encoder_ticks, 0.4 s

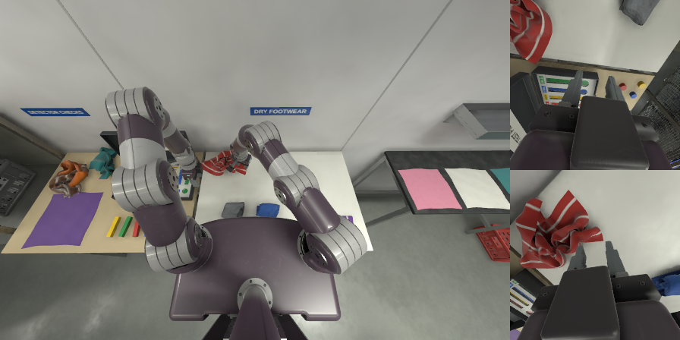R joints -32 80 -12 81 -16 23 69, 514 69 959, 18 -1 -98, -37 -93 -6, 39. L joints 15 37 22 107 -4 19 -101, 376 279 1041, -10 0 -100, -100 0 10, 45. Torso joints 917. Base. Head 0 60. Camera 10 1 1776, 50 0 -87, 0 -100 0
1681,2957,1916,2966,1868,2308,2829,39,2219,2468,2297,3270,2001,2265,896,45,917,0,0,2048,2048,2731

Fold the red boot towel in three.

1691,3060,1928,2863,1904,2306,2793,37,2219,2468,2297,3270,2001,2265,895,45,917,0,0,2048,2048,2731
